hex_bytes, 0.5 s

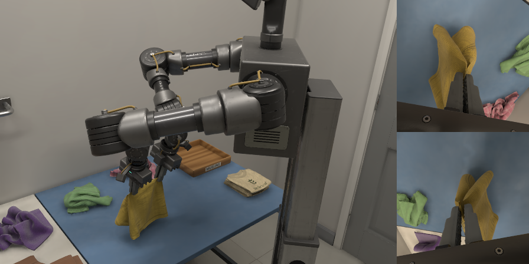R -117 752 1236, -28 96 9, 73 27 -63, 7. L -196 752 1142, -14 96 25, -75 -27 61, 3. Base. Camera 1755, 2 41 91, 100 -4 0

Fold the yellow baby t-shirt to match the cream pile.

80062B7C087B7435D2EE67C38CE7807168D45DBFD3800800800
